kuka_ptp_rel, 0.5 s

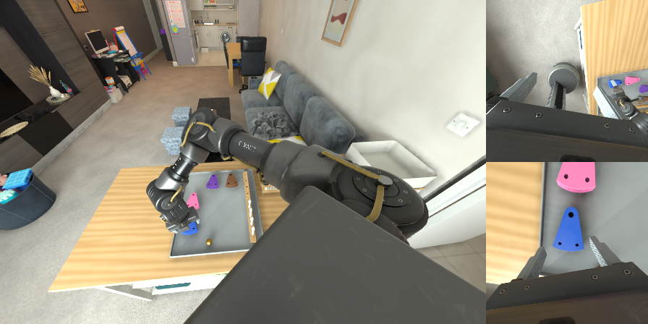R joints 86 4 -129 93 -54 -16 -163, 495 -100 63, 17 -6 -98, -32 -95 0, 84. L joints 137 40 -125 120 -71 29 -170, 450 300 429, 0 0 -100, 44 -90 0, 110. Torso joints 917. Base. Head -45 45. Camera 108 -57 755, 50 -50 -71, -71 -71 0

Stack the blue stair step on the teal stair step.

R: PTP_REL {A1 -1.51, A2 -0.31, A3 -0.74, A4 -1.89, A5 1.08, A6 -0.33, A7 -1.38}
L: PTP_REL {A1 -0.03, A2 -0.03, A3 -0.01, A4 -0.08, A5 0.00, A6 0.01, A7 -0.05}
